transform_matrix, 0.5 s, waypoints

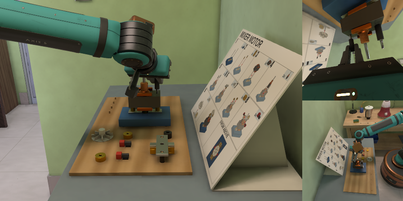R 750 304 139, 28 76 -58, -94 34 0, 13. Camera 691 -532 379, 5 94 -34, 100 -6 -3
matrix: -0.200 -0.940 0.277 0.750 -0.548 0.342 0.764 0.304 -0.812 0.001 -0.583 0.139; gripper: 0.013

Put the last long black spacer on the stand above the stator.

matrix: -0.207 -0.940 0.272 0.750 -0.552 0.342 0.761 0.305 -0.808 0.007 -0.589 0.125; gripper: 0.028
